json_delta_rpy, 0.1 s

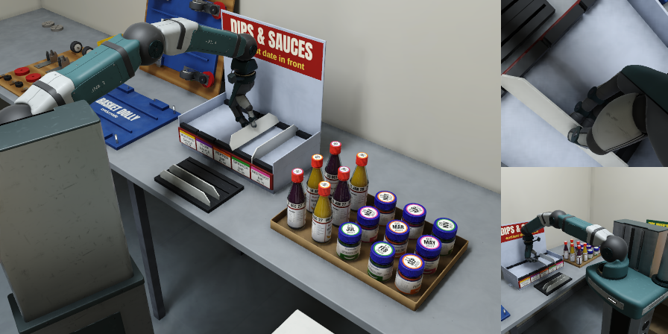R 210 -635 114, -58 -17 -80, 77 22 -60, 2, tips 15 38 124, 24 55 125, 6 55 125. Base. Camera -999 79 963, 70 -41 -58, -52 -85 -3

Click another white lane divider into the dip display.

{"arm": {"position": {"x": -2.4, "y": -0.7, "z": -0.6}, "rotation": {"roll": 0.0, "pitch": 0.0, "yaw": -0.3}, "grip": 0.10}}
